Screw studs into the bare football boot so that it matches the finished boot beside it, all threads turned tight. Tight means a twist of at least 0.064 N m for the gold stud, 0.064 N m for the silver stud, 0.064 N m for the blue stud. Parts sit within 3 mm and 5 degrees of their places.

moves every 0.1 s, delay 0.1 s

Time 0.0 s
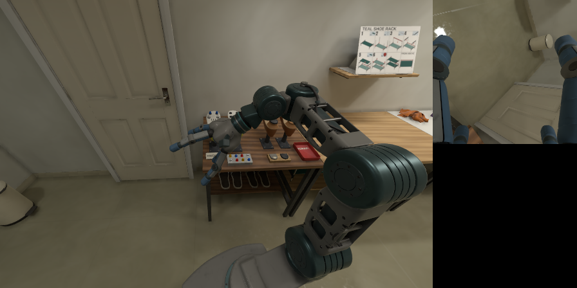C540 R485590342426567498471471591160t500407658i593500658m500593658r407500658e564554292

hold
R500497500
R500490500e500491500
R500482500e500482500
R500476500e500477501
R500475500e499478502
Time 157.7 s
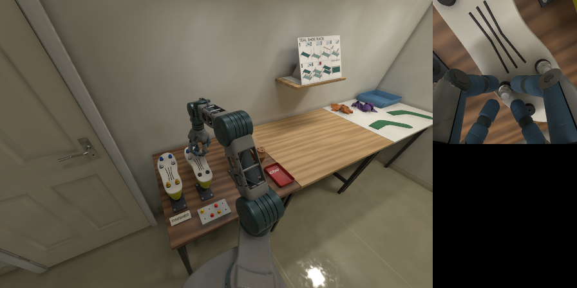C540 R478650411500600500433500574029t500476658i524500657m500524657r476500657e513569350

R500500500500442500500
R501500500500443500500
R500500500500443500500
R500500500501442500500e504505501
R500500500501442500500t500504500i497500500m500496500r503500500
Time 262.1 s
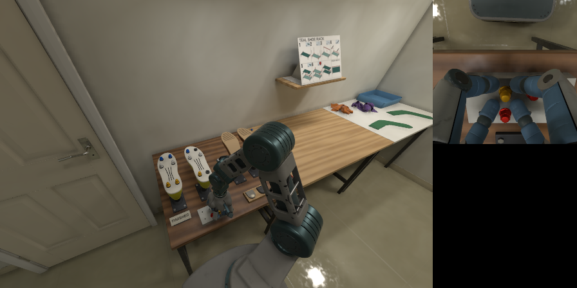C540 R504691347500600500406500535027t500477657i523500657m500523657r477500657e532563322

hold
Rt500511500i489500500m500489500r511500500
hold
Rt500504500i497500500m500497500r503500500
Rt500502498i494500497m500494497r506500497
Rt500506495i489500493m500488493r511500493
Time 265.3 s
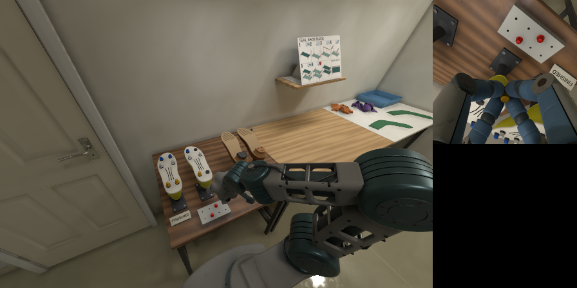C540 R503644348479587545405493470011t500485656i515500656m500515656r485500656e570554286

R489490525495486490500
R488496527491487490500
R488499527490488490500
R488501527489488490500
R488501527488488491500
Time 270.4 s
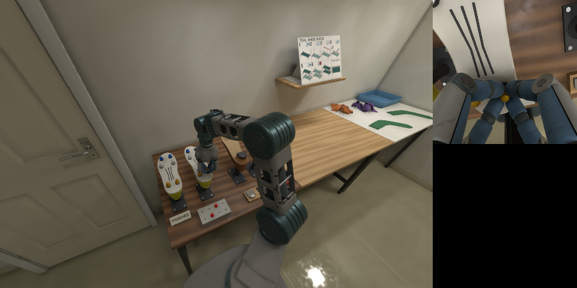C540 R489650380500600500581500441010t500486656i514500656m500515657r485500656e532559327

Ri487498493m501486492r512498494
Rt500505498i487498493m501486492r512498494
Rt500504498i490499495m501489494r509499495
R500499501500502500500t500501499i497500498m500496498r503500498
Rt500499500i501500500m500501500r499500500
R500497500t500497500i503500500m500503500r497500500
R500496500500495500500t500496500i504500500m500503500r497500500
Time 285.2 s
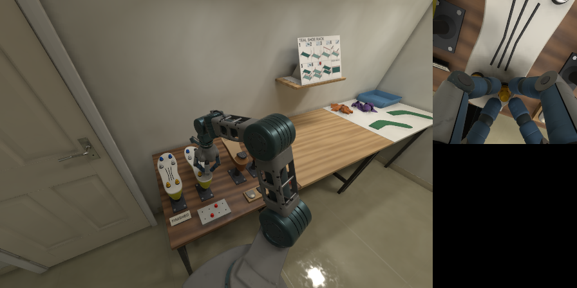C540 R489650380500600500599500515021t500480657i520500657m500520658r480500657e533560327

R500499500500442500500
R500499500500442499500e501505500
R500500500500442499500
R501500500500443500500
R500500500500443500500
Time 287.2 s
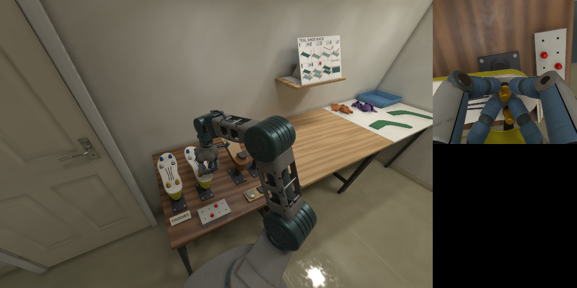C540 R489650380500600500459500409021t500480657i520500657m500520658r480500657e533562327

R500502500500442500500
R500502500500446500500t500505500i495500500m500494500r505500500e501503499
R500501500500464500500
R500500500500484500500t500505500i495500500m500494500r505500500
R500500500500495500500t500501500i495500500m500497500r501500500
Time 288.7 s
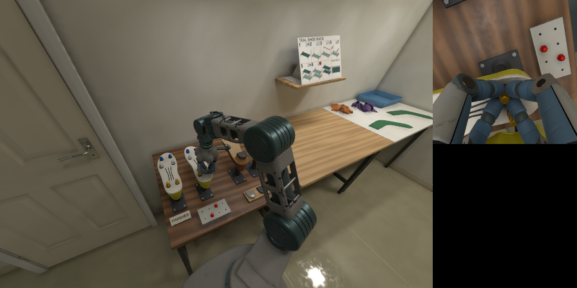C540 R489651380500600500428500430010t500485657i514500656m500515657r485500657e533562328

R500499501500558500500
R500499501500558500500e501502500
R500499501500558500500
R500499501501558500500
R500499502500558500500
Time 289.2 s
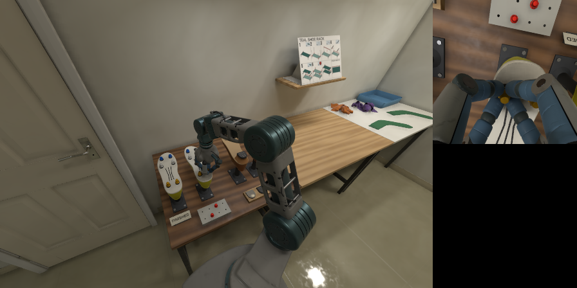C540 R489651380500600500404500526010t500485657i514500656m500515657r485500657e533562328

R501499501500558500500
R501499501500558500500
R501499501500558500500
R501499501500558500500e502502500
R501499501500558500500
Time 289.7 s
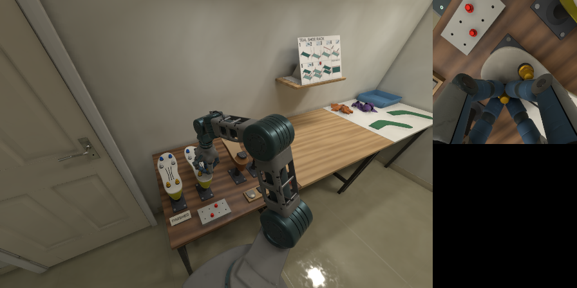C540 R489651380500600500474500596010t500485657i514500656m500515657r485500657e532561328

R501499501501558500500
R501499501500558500500
R501499501500558500500
R501499501500558500500
R501499500501558500500
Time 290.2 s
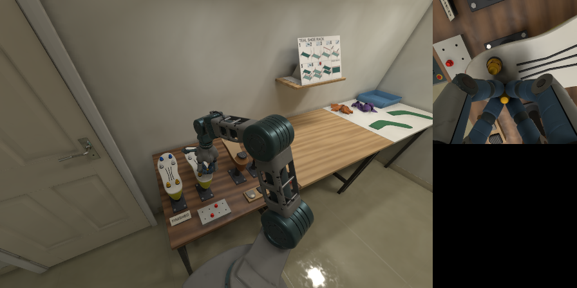C540 R489651380500600500570500572010t500485657i514500656m500515657r485500657e532561328

R501499500501558500500
R501499500500558500500e502502499
R501499500500558500500
R501499500500555500500t500508496i488500494m500486492r513500493
R500499500500536500500t500503499i496500498m500495498r505500498
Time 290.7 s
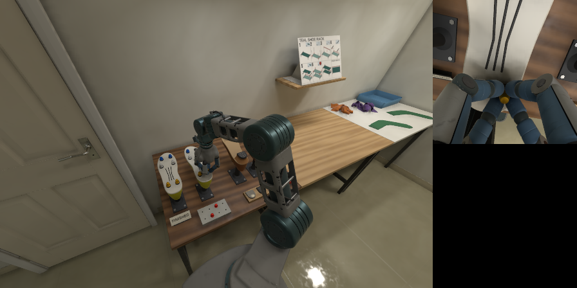C540 R489651380500600500597500476010t500485657i514500656m500515657r485500657e532561328

R500499500500516500500t500499500i501500500m500501500r499500500
Rt500497500i503500500m500503500r497500500
Rt500497500i503500500m500503500r497500500
hold
Rt500499500m500503500
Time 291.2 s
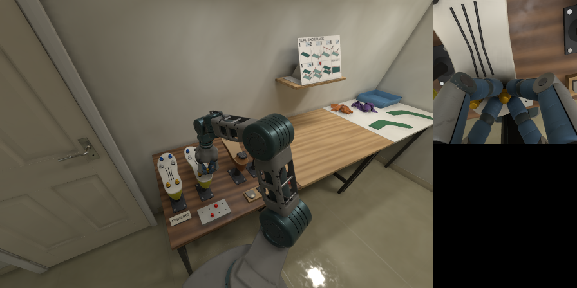C540 R489651380500600500584500445017t500482657i517500657m500518658r481500657e532561328

Rt500499500i502500500r499500500
R500500500500487500500t500499500
R500499500500466500500i502500501r499500500
R500498500500449500500t500499500
R500497500500443500500
R500498500500442500500
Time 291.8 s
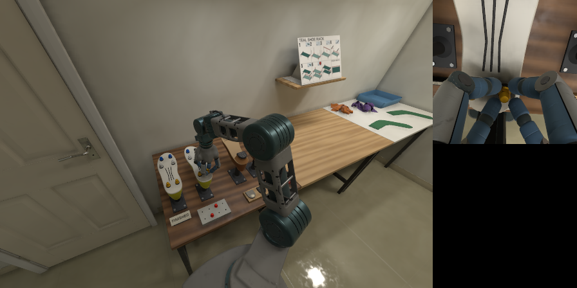C540 R489651380500600500599500484021t500480657i520500657m500521658r480500657e532561328

R500498500500443500500
R500499500500443500500
R500499500500442500500e502504500
R500500500500442500500
R501500499500442500500
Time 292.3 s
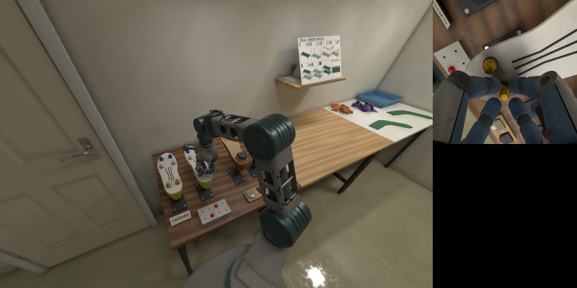C540 R489650380500600500564500577021t500480657i520500658m500521658r480500657e533561327

R500500500500442500500
R500500500500443500500
R500500500500443500500
R500500500500442500500
R500500500500442499500
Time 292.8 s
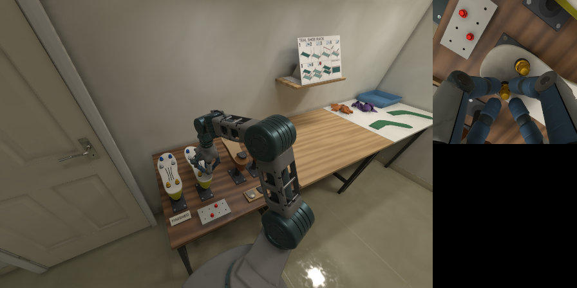C540 R489650380499600500467500594021t500480657i520500658m500521658r480500657e533561327

R500500500500442499500
R500500500500443500500e502505500
R500500500500443500500
R501500500500442500500
R499500500500442500500
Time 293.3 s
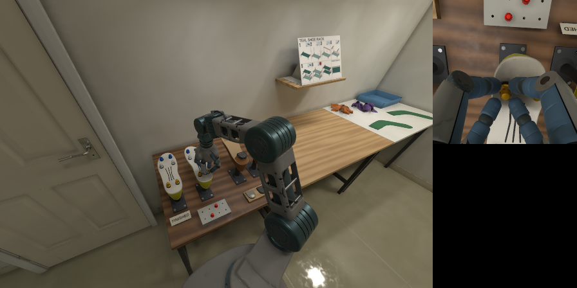C540 R489650380500600500402500519022t500480657i520500658m500521658r480500657e533562327

R499500500500443500500
R500499500500443500500
R500500500501442500500
R500502500501442500500
R500502499500442500500
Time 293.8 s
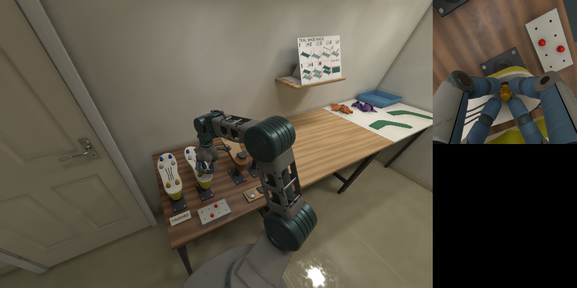C540 R489650380500600500433500425022t500480657i520500658m500521658r480500657e533562327

R500502500500443500500
R500502500500443500500e501504500
R500502500501442500500
R501501500501454500500t500504500i494500500m500494500r505500500
R500500500500475500500
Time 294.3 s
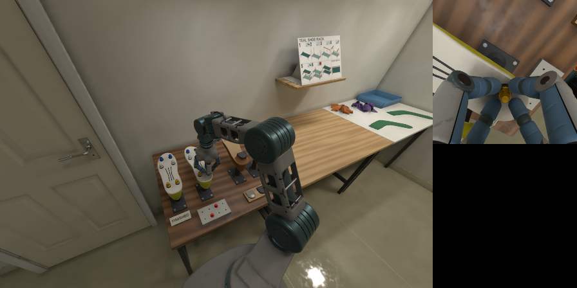C540 R489651380500600500530500405022t500480657i520500658m500521658r480500657e533563328

R500500500500491500500t500504500i494500500m500494500r505500500
R500500500500497500500t500504501i495500500m500499500r501500500
R500500500500510500500t500502500i499500499
R500500500500533500500t500505497i490500495m500489495r510500495
R500500500500551500500t500510494i482500490m500480490r519500490
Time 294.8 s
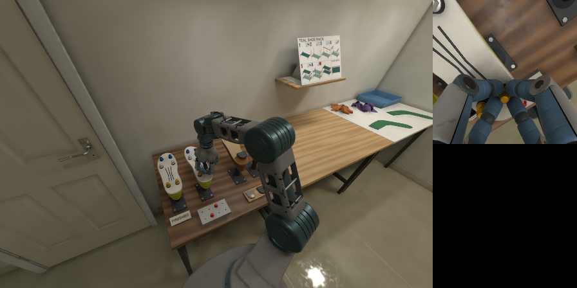C540 R489651380500600500548500412014t500484658i515500659m500517659r482500658e533563327

R500500500500557500500t500514491i475500485m500474484r526500485
R500500501500557500500i476500485
R500500501500557500500e500501500
R500499501500558500500m500476485r524500486
R500499501500558500500
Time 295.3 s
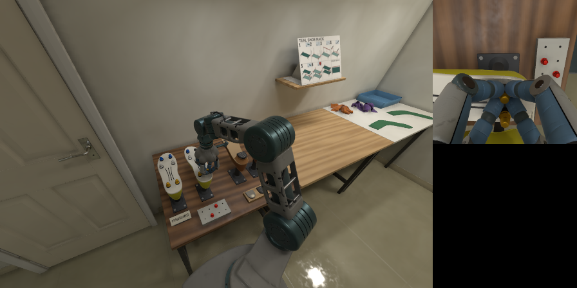C540 R489651380500600500455500411010t500486656i514500658m500515658r485500657e533562328

R500499501500557500500
R500499501500557500500
R500499501500558500500e501502500
R500499501500558500500
R500499501500557500500
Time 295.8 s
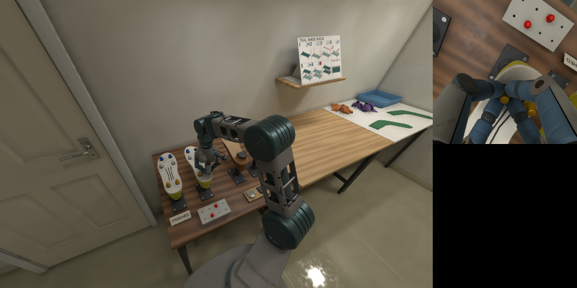C540 R489651379500600500400500493010t500486656i514500658m500515658r485500657e533562327

R500499501500557500500
R501499501500558500500
R501499501500558500500
R501499501500553500500
R501499501500544500500
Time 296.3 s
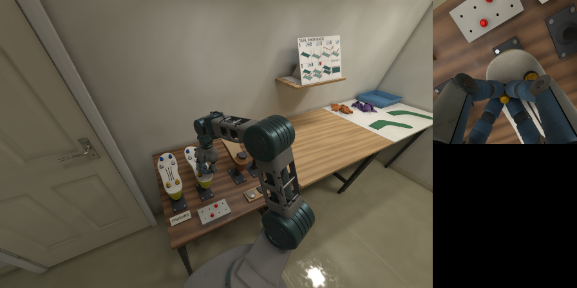C540 R489651380500600500443500582010t500486656i514500658m500515657r485500657e533561328

R501499501500534500500e501502500
R501499501500527500500
R501499501500522500500
R501499501500518500500t500513493i475500484m500478487r524500485
R500499500500512500500
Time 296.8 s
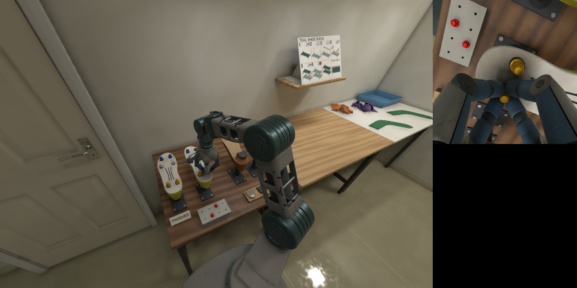C540 R489651380500600500499500600009t500485656i515500658m500513657r485500657e533561328

hold
Ri475500484m500480488r523500486
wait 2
R500499499500501500500
Rt500511495i480500489m500485492r518500490
R500499499500500500500t500504498i493500496m500495497r506500497
R500499499500499500500t500499500i501500500m500501500r499500500
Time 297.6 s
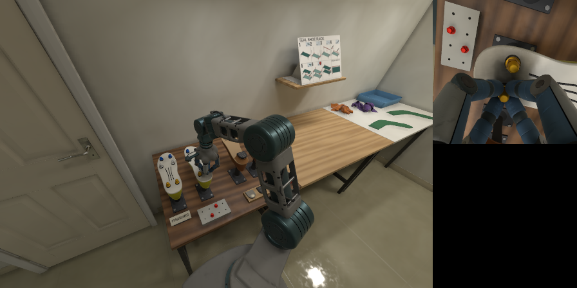C540 R489651380500600500509500600010t500484657i515500658m500513657r485500657e533561327

R500499499500498500500t500497500i503500500m500503500r497500500
R500498500t500495500i504500500m500504500r495500500
R500493500500502500500t500493500i508500499m500508499r493500499
R500487500500507500500t500496500i506500499m500507500r495500500
R499479501500512500500
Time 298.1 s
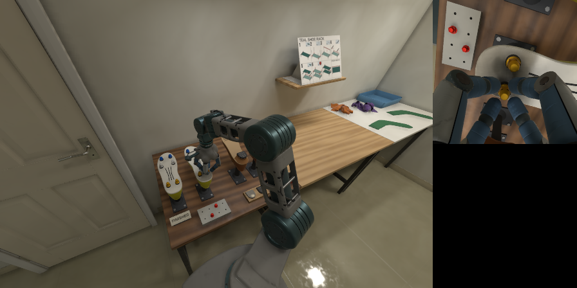C540 R489649380500600500509500600023t500478657i521500658m500520657r479500657e533561327

R499474502500515500500t500499500i499500499m500501500r501500500
R497477504500517502500t500503499i492500498m500493498r507500498
R496485505501517504500t500499500i500500501m500500501r501500500
R496491506502517506500t500505498i493500497m500492497r508500496
R496493506502517507500t500498501i502500501m500502501r498500501
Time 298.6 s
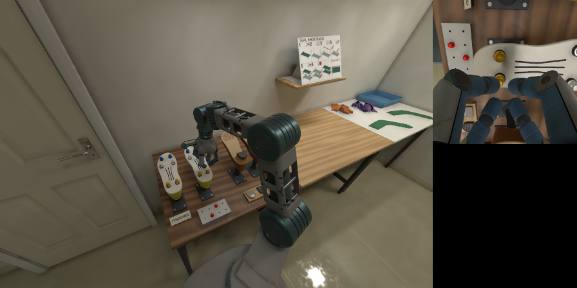C540 R488639382496600502536500593023t500478657i520500657m500520657r481500657e535559326

R496494506502518507500t500500501i502500501m500503501r497500501
R495495507502517507500
R494495507502517507500
R494495507503517507500
R494495508503517507500i501500500
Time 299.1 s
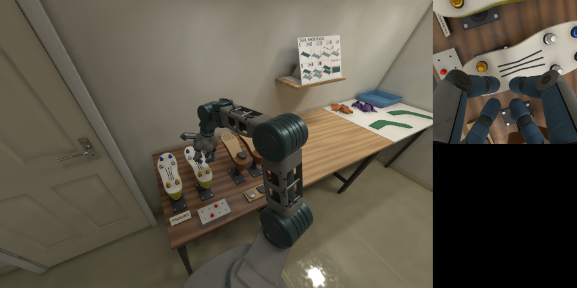C540 R485636385485599508563503577025t500478657i521500657m500522657r479500657e538558324

R494495507503517507500
R494496507502517507500
R494495507502517507500
R494495507502517507500
R494495507503517507500
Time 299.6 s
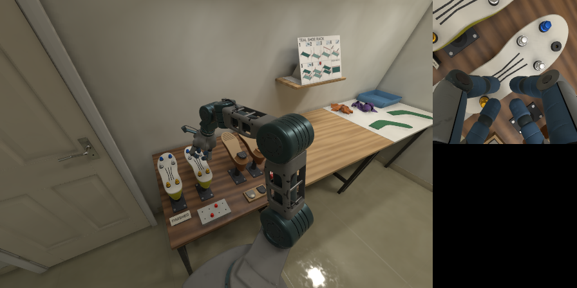C540 R481633389477596519583509554025t500478657i522500657m500522657r479500657e539557322

R494495507503518507500
R494495507503518507500
R494496507502517506500
R494496507502517506500
R493495507503517507500e500502497
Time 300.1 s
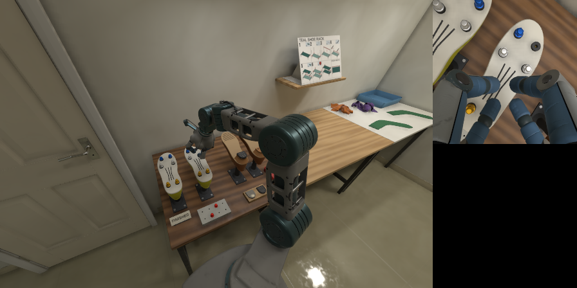C540 R478631393474592530595518526025t500478657i522500657m500522657r479500657e540556319

R493495507503517507500
R494495507503517507500
R493495507502517507500
R493495507502517507500
R494495507503517506500
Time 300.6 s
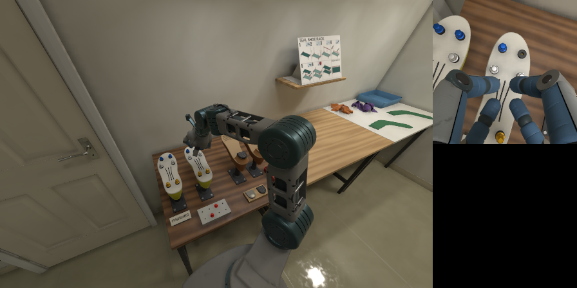C540 R475628397474587542595530497025t500478657i522500657m500522657r479500657e539557318

R494496506503516506500
R494496506502515506500
R496497504501511504500
R497498503501507502500
R498499501501503501500
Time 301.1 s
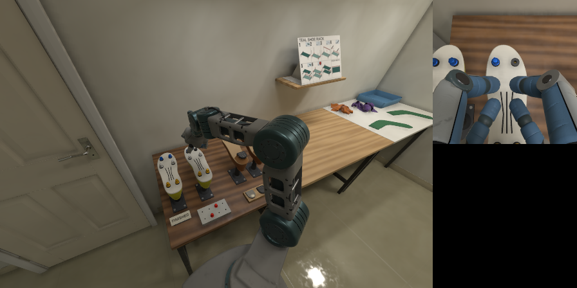C540 R472626401478583551589539475025t500478657i522500657m500522657r479500657e536556318

hold
R501500500
R500500500500500500500
hold
R500500500 B500500498
B499500494
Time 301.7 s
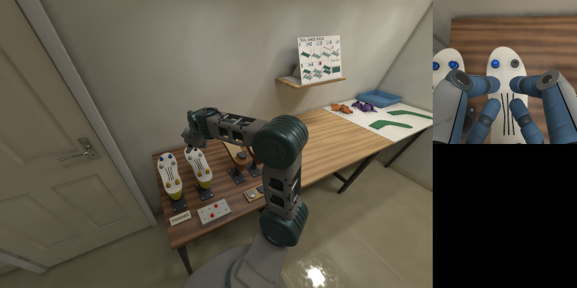C540 R472626401478583552588540474025t500478657i522500657m500522657r479500657e536557318

B497500487
B495500478
R501500500 B494500471
B493500465
R501500501 B492500459
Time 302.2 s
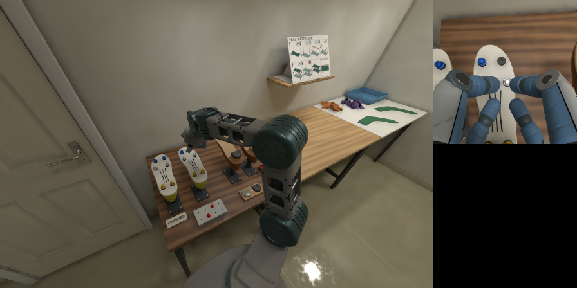C540 R472626401478583552588540474025t500478657i522500657m500522657r479500657e536557318

B490500453
B489501447
B487501442
R501500500 B486501437
B486501433
